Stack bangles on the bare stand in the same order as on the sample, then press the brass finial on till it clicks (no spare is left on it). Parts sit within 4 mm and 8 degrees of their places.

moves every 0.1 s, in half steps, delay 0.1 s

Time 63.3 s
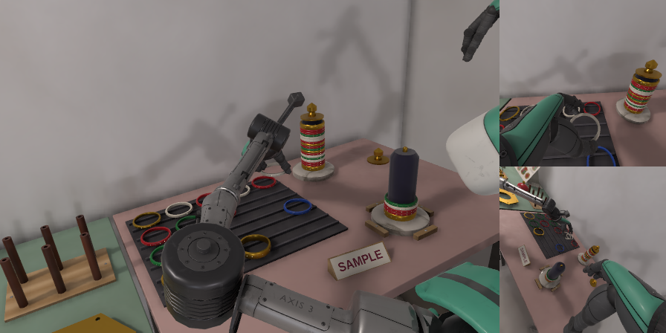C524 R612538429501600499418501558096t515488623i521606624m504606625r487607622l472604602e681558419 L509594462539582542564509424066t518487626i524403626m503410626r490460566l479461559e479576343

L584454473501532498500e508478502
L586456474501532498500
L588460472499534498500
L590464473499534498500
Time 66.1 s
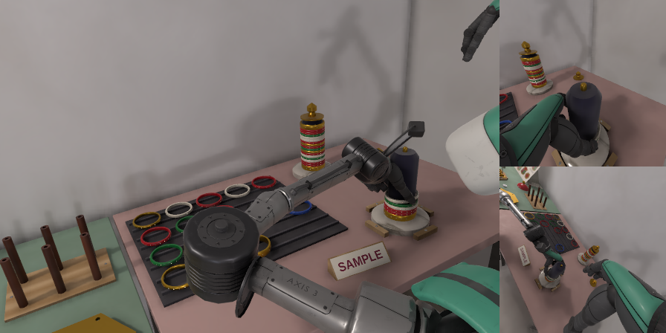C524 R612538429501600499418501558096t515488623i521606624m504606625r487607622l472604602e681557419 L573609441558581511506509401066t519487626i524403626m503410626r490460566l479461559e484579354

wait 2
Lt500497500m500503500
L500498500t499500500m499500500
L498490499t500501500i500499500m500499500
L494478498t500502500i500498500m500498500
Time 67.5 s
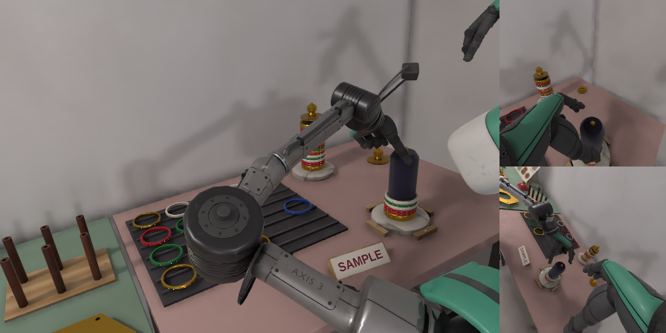C524 R612538429501600499418501558096t515488623i521606624m504606625r487607622l472604602e681557419 L565580442558581511507509401084t516502625i524404627m506402626r490460566l479461559e484571350

L394522517500480500500i500495498
L394530517500476500500t499501500e477520456
L396534517499472502500e480516459
L398534516499470502500e483516462
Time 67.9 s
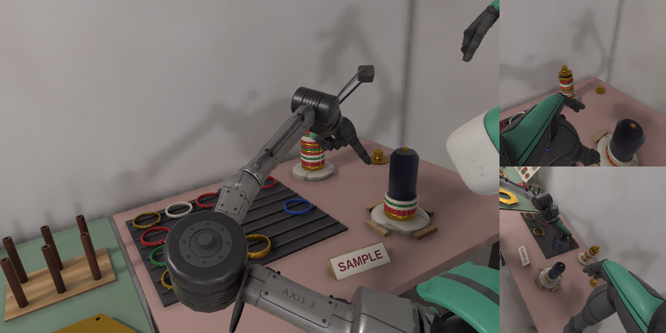C524 R612538429501600499418501558096t515488623i521606624m504606625r487607622l472604602e681558419 L545584446556581518520509402085t515503624i523404627m506402626r490460566l479461559e480575344

L398536516499468502500e484516467
L398540516500468500500e487516470
L398540516500468500500
L398540516499466502500
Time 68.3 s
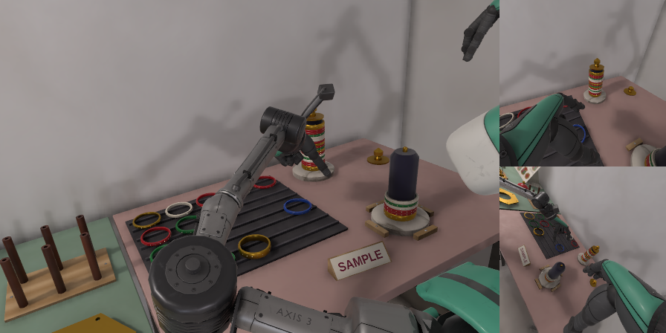C524 R612538429501600500418501558096t515488623i521606624m504606625r487607622l472604602e681557419 L523591450550581530541508409086t515504625i523404627m506402626r490460566l479461559e477578337

L400540516499466502500
L402540517499468502500i501496498
L400542516499470502500i501496498e496510491
L400542516499472502500i501496498e498506493
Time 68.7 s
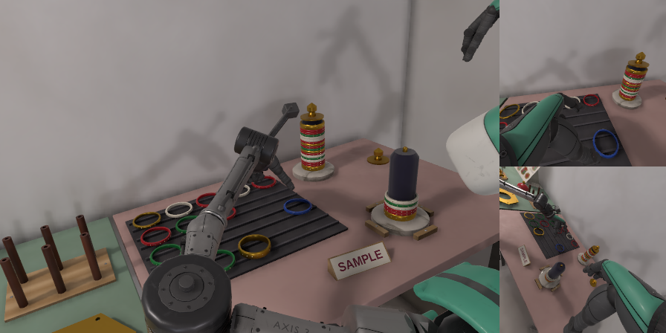C524 R612538429501600499418501558096t515488623i521606624m504606625r487607622l472604602e681558419 L501600454541582541561508422086t515504625i523404627m506402626r490460566l479461559e475582333

L400542516500474500500i500495498
L402540517500476500500i500495498
L415534514499482502500
L435526511501490502500
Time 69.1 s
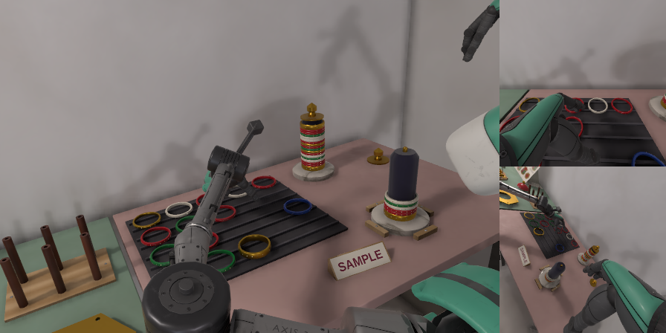C524 R612538429501600499418501558096t515488623i521606624m504606625r487607622l472604602e681558419 L480609457533582547575508434086t515504625i524404627m506402626r490460566l479461559e475584333

L465514505
L489504501
hold
hold
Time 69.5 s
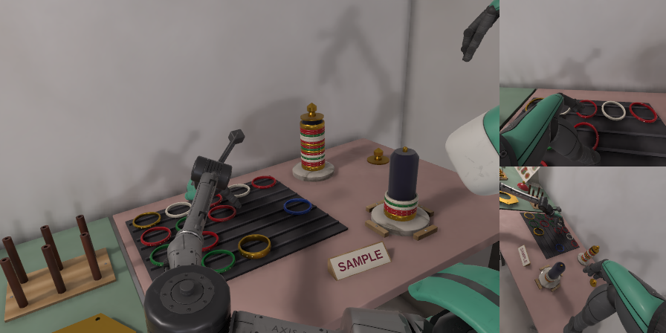C524 R612538429501600499418501558096t515488623i521606624m504606625r487607622l472604602e681558419 L470613459530582549578509438086t515504625i523404627m506402626r490460566l479461559e475586334

hold
L501522498
L501542496
L499544496
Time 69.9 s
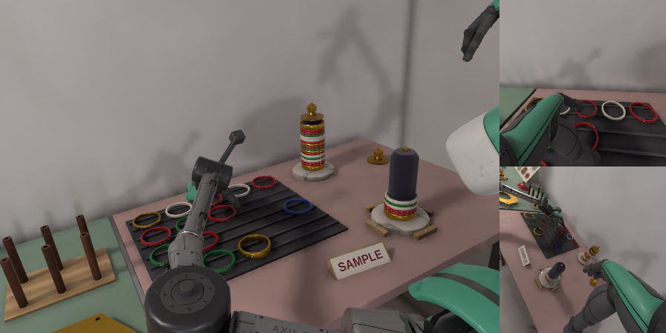C524 R612538429501600499418501558096t515488623i521606624m504606625r487607622l472604602e681557419 L471615459530582549578509438086t515504625i523404627m506402626r490460566l479461559e475586334

L499530498
L501516498
hold
hold
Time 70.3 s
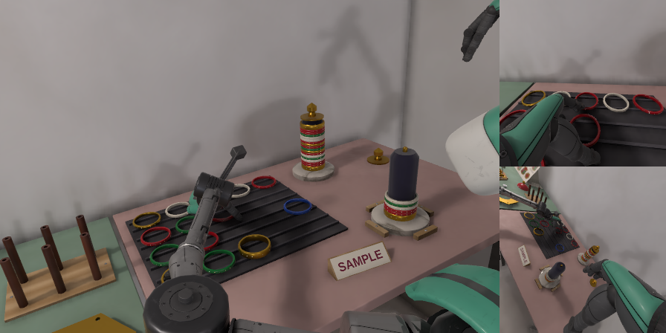C524 R612538429501600499418501558096t515488623i521606624m504606625r487607622l472604602e681558419 L471622458530582549578509438086t515504625i523404627m506402626r490460566l479461559e474589334

hold
Lt501494500m498506500
Lt502487501
Lt502487501m498506500
Lt502488501m499506500
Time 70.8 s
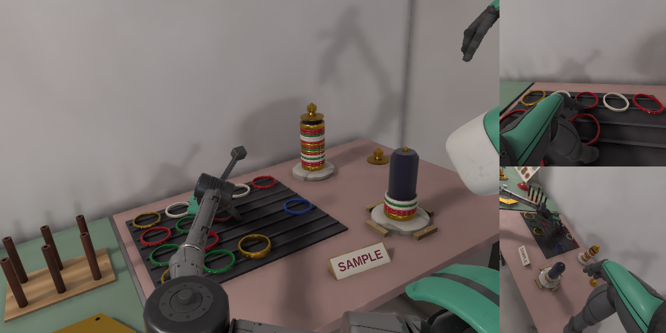C524 R612538429501600499418501558096t515488623i521606624m504606625r487607622l472604602e681558419 L471622458530582549578509438075t516495625i523404627m504408626r490460566l479461559e474589333

Lt501491500m499506500
Lm500506500
Lt500493500
hold
